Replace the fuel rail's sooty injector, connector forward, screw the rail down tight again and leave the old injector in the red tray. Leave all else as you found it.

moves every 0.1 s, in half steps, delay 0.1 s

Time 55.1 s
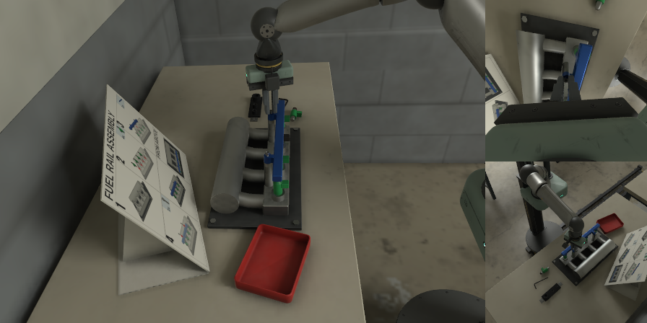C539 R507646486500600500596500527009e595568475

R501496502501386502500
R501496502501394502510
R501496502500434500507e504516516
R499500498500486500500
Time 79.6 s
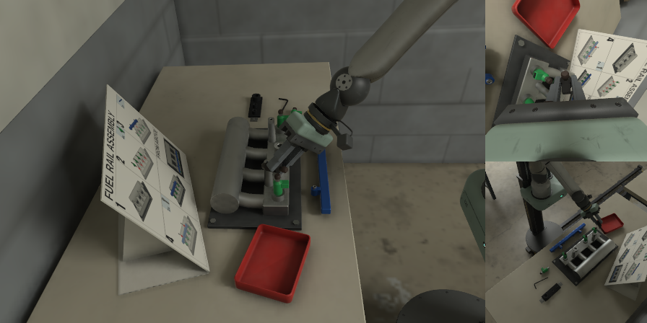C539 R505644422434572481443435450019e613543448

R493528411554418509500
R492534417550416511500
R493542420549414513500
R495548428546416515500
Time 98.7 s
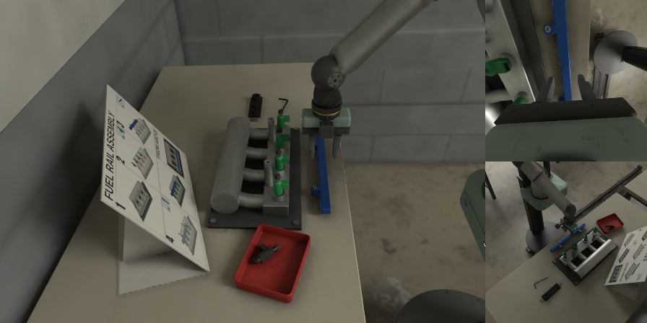C539 R539666460500600500600500490046e612555471

R500530500
R500544500
R500550500
R500542500
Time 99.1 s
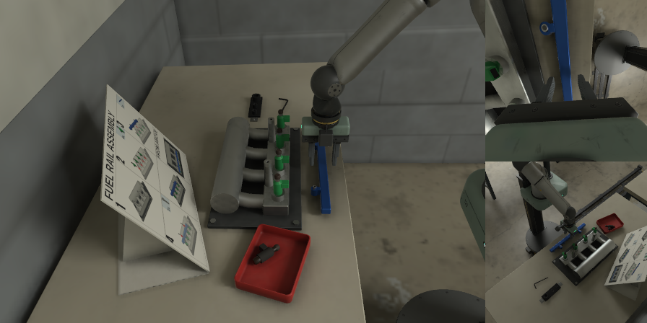C539 R539673460500600500600500490046e609557472

R502528499
R500512500500500500500
R500504500
hold
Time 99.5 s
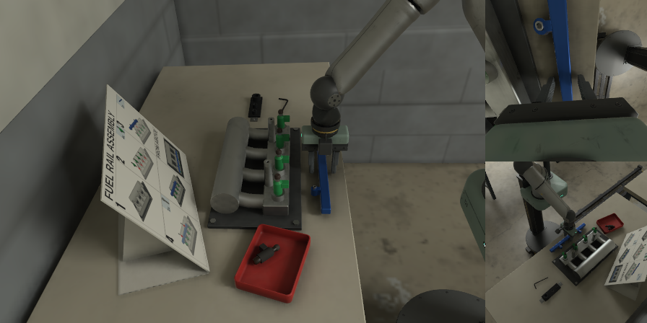C539 R538678460500600500600500490046e606560474

R500500500500500500460
R500500500500500500460
R500500500500500500460
R500500500500500500479
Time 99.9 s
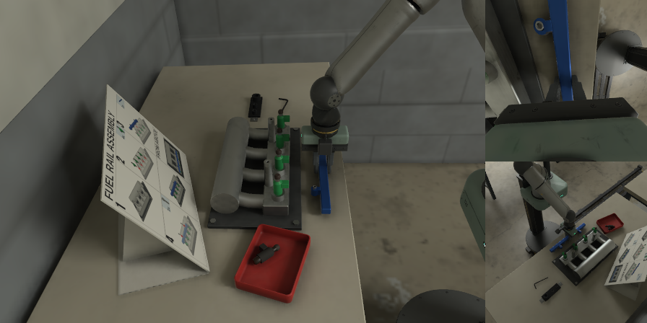C539 R539678460500600500600500490021e606560474

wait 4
R500488500
R498472501
R494446501
R483426502
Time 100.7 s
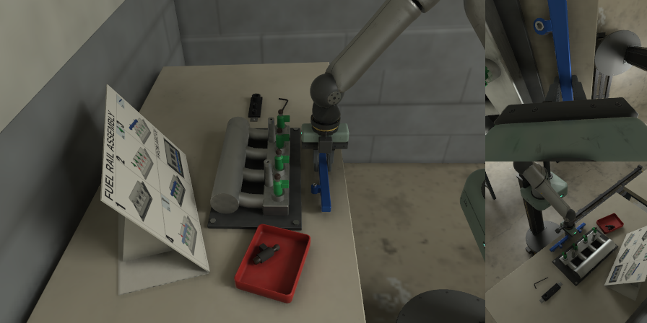C539 R538676460500600500600500490022e607559473

R470414504e519484488
R457412504
R445416506
R434422507
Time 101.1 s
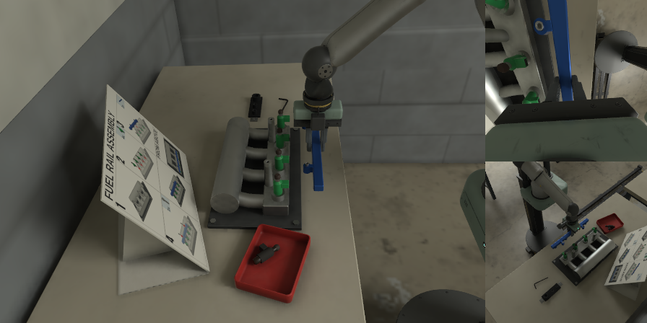C539 R531655461500600500600500490022e610555470

R429438507
R429460507
R440488506
R458512506
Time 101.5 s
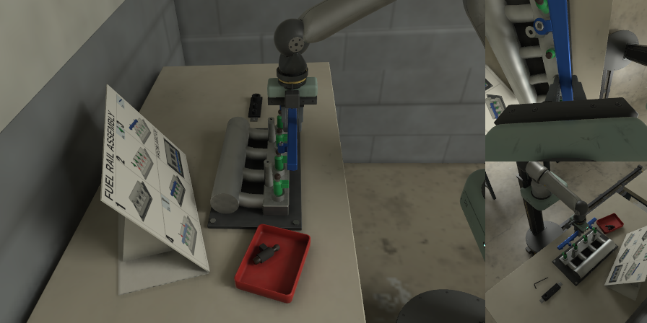C539 R517644462500600500600500491022e603558469

R479520504
R494518501
R500510500
hold
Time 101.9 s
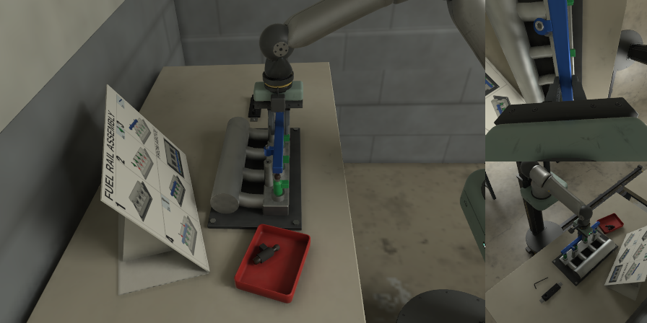C539 R511648463500600500600500490022e598562470

hold
hold
R500500496
R499502494
hold
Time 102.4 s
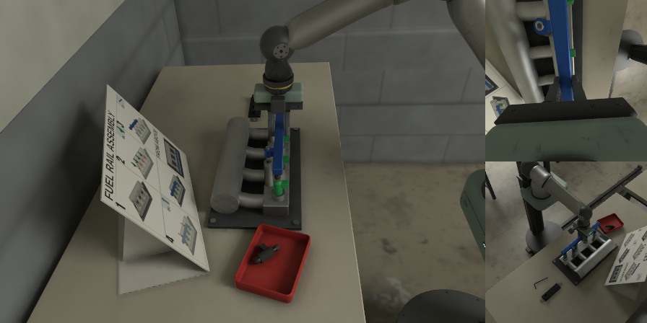C539 R511648463500600500600500490022e597562470

hold
hold
R500500500
R500506500
R500508500
